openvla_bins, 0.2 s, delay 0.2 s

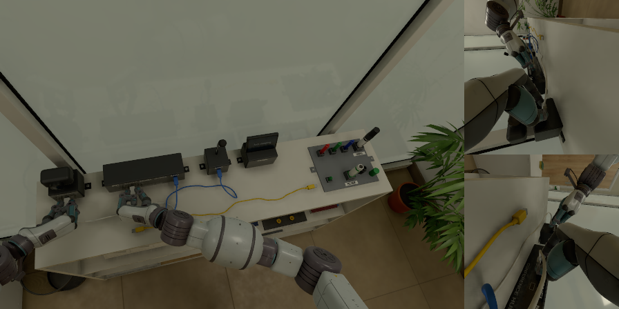R -340 129 1008, -32 -56 76, -95 20 -25, 2, tips 22 42 153, 24 73 155, 8 56 78. L -543 163 964, -23 -55 81, -97 18 -15, 2, tips 21 -42 153, 24 -73 155, 9 -56 78. Camera 1054, 13 -43 -90

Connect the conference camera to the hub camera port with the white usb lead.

128 128 129 131 126 129 0 128 128 128 128 128 128 128 128 128 128 128 128 128 128 128 0 129 128 128 128 128 128 128 128 128
